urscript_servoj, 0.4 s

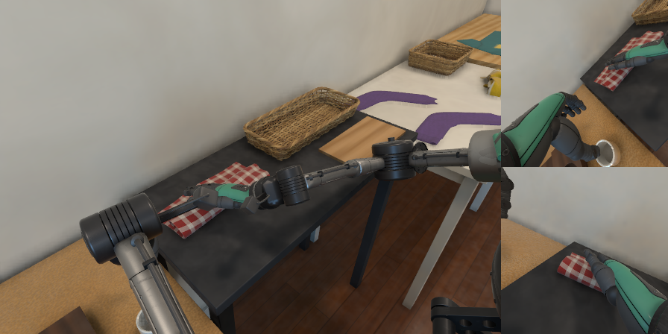R joints 73 21 -61 95 14 -76 83, 666 1 843, 33 26 -91, 92 -29 25, 30, tips 55 104 75, 27 144 97, 4 154 102, -18 145 97, -40 123 85. L joints 108 45 -79 77 91 -66 -3, 675 195 949, 0 -1 -100, -82 57 -1, 72, tips 15 -3 125, 21 -91 125, 4 -90 125, -12 -91 122, -28 -92 108. Torso joints 145. Base. Camera 378 420 1396, 33 -71 -61, -91 -41 -2
servoj([1.2678, 0.3727, -1.0721, 1.6617, 0.2377, -1.3264, 1.4509]) # right
rq_move(175) # right
set_thumb([0.055, 0.104, 0.075]) # right
set_index([0.027, 0.144, 0.097]) # right
set_middle([0.004, 0.154, 0.102]) # right
set_ring([-0.018, 0.145, 0.097]) # right
set_little([-0.040, 0.123, 0.085]) # right
servoj([1.8815, 0.7903, -1.3713, 1.3373, 1.5898, -1.1556, -0.0611]) # left
rq_move(63) # left
set_thumb([0.015, -0.003, 0.125]) # left
set_index([0.021, -0.091, 0.125]) # left
set_middle([0.004, -0.090, 0.125]) # left
set_ring([-0.012, -0.091, 0.122]) # left
set_little([-0.028, -0.092, 0.108]) # left
set_torso([0.145])
set_base([0.000, 0.000, 0.0000])

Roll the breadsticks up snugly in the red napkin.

servoj([1.2764, 0.3607, -1.0832, 1.5174, 0.2458, -1.1929, 1.4306]) # right
set_index([0.027, 0.143, 0.097]) # right
set_little([-0.040, 0.122, 0.085]) # right
servoj([1.8798, 0.7857, -1.3721, 1.3300, 1.5902, -1.1549, -0.0643]) # left
rq_move(64) # left
set_little([-0.028, -0.093, 0.108]) # left
set_base([0.000, 0.000, 0.0001])
